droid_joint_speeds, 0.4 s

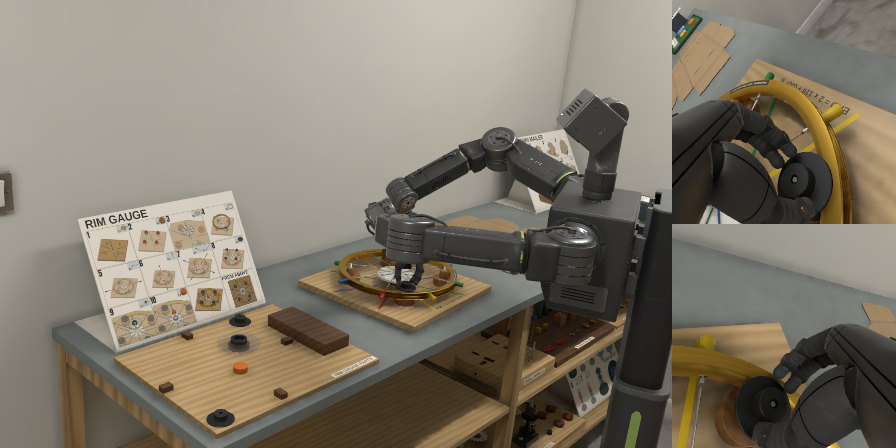R joints 111 29 -134 84 82 -77 122, 598 -270 81, -2 5 -100, 35 -93 -6, 36, tips 13 16 104, 20 67 106, 4 63 106, -9 34 56, -18 33 50. L joints 90 17 -99 81 123 -66 -68, 472 -44 82, 3 5 -100, 54 84 5, 34, tips 13 -17 104, 21 -64 106, 6 -63 105, -9 -34 55, -18 -33 50. Torso joints 711. Base. Camera -43 1626 787, 38 -87 -31, -91 -42 7

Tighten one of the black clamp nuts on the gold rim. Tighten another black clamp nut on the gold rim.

[0.12, 0.31, -0.03, 0.38, -0.42, 0.50, -0.73, 0.57, 0.000, 0.000, 0.000, 0.000, -0.013, -0.001, 0.003, 0.000, -0.003, 0.000, 0.000, 0.000, 0.000, 0.000, 0.000, 0.26, 0.21, -0.31, 0.51, -0.31, 0.78, 1.28, 0.58, 0.000, 0.000, 0.000, -0.002, 0.002, -0.001, 0.000, 0.000, 0.000, 0.000, 0.000, 0.000, 0.000, 0.000, 0.000, -0.005, 0.000, 0.000, 0.000]
